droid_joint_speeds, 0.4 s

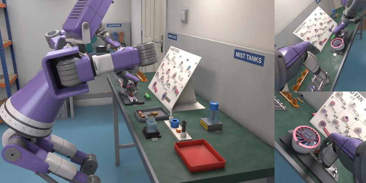R joints 135 -1 -103 118 56 -85 110, 391 143 32, 1 1 -100, 97 26 1, 0, tips 18 39 104, 21 50 106, 7 44 64, -10 42 57. L joints 105 117 -53 120 125 -69 -29, 338 400 187, 0 0 -100, -82 57 0, 96, tips 15 12 123, 21 -106 124, 4 -106 125, -13 -107 122. Torso joints 288. Base. Camera 127 -1183 480, 21 93 -31, 97 -22 -1

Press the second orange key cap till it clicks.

[0.03, 0.01, 0.05, 0.01, 0.05, -0.02, -0.02, 1.00, -0.003, -0.021, 0.008, -0.003, 0.029, 0.007, 0.000, 0.000, 0.016, 0.000, -0.001, 0.022, 0.00, 0.01, 0.00, 0.01, 0.00, 0.00, 0.00, 0.00, 0.000, 0.000, 0.000, 0.000, 0.000, 0.000, 0.000, 0.000, 0.000, 0.000, 0.000, 0.000, 0.000, 0.000, 0.000, 0.000]
